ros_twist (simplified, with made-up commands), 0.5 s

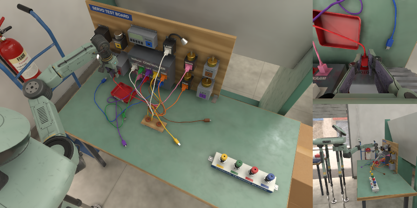R 780 176 87, 11 0 -99, -1 100 0, 17. Base. Camera 160 -480 1008, 48 30 -83, 45 -89 -6

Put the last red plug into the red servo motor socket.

twist: {linear: {x: 0.019, y: 0.000, z: 0.000}, angular: {x: 0.00, y: 0.00, z: 0.00}}
gripper: {position: 0.000}
cmd_vel: {linear: {x: -0.001, y: 0.000}, angular: {z: 0.001}}
